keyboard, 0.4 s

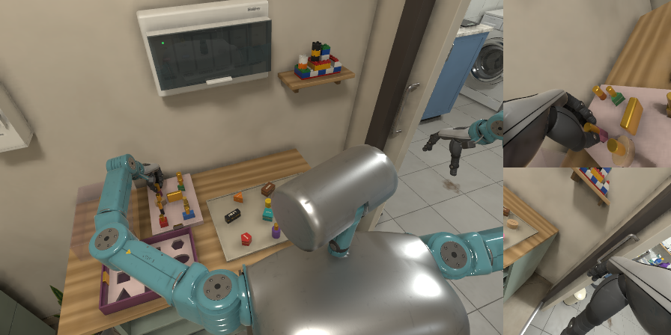R 556 571 662, 0 100 0, -19 0 98, 96, tips 15 -12 123, 21 106 124, 4 106 125. L -386 757 760, 2 100 1, -14 2 -99, 14, tips 15 -31 125, 24 -59 126, 6 -60 126. Base. Camera 826, -2 66 75, 100 3 0

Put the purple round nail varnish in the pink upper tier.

L> z17 thumb 0 6 0 index 0 -9 0 middle 0 -8 0
